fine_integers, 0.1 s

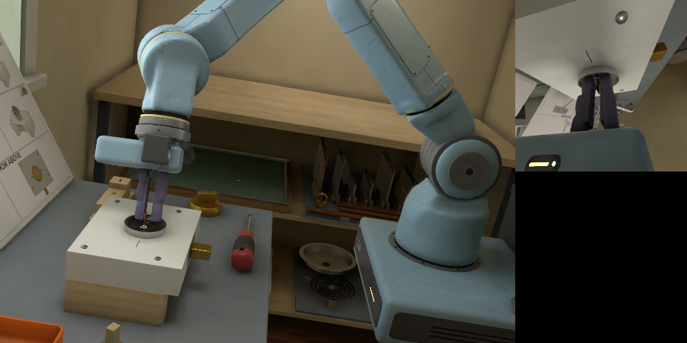R 529 307 100, -3 39 -92, -100 -1 3, 8. Camera 413 990 411, -1 -95 -33, -99 -4 16
52915,30725,9985,-20206,20098,4355,772

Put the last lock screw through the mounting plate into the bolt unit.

52943,30709,9874,-20208,20107,4347,1790
